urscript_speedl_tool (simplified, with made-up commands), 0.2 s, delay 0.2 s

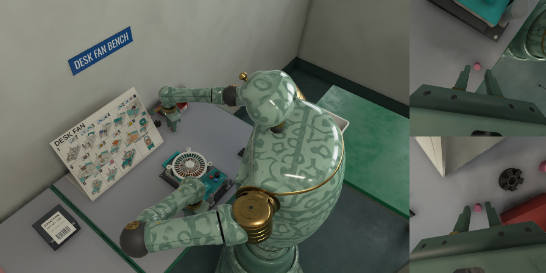R -163 1213 1109, 1 100 0, -58 1 82, 34. L -44 1184 607, 0 100 0, 91 0 -42, 34. Base. Camera 1231, 0 76 65, 100 0 0

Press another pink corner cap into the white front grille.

right: speedl(in_tool([0.000, 0.000, 0.000, 0.00, 0.00, 0.00]), a=5)
right: rq_move(177)
left: speedl(in_tool([0.000, 0.000, 0.000, 0.00, 0.00, 0.00]), a=5)
left: rq_move(177)
set_base([0.000, 0.000, 0.00])
